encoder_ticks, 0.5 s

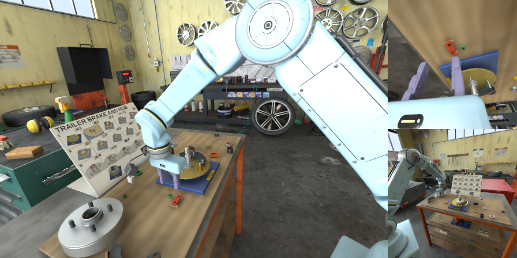R joints -21 35 1 94 -17 60 76, 561 202 123, 0 0 -100, 94 35 0, 43. Torso joints 503. Base. Camera 137 382 451, 76 -55 -36, -61 -79 -8
1805,2441,2059,3118,1856,2729,2914,43,503,0,0,2048

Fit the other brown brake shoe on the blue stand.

1601,2461,1955,3161,1963,2661,3467,43,503,0,0,2048
